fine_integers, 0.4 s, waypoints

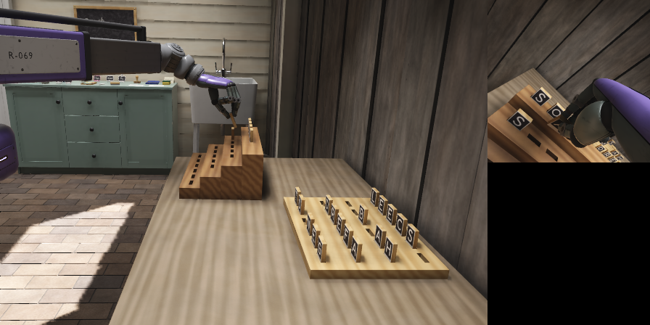R 539 636 180, 33 -11 -94, 94 4 33, 4, tips 15 39 123, 21 58 122, 4 58 124, -9 31 78, -18 32 70. Base. Camera 526 -543 382, 5 96 -29, 100 -4 3
53921,63574,17999,19685,20137,2231,380,1477,3903,12282,2072,5796,12165,395,5769,12375,-882,3129,7793,-1824,3221,7022,0,0,0

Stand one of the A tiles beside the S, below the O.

53538,63990,14399,19694,20193,2230,0,1489,4888,11939,2121,5339,12045,432,5182,12128,-892,3121,7691,-1785,3253,7093,27,-8,1
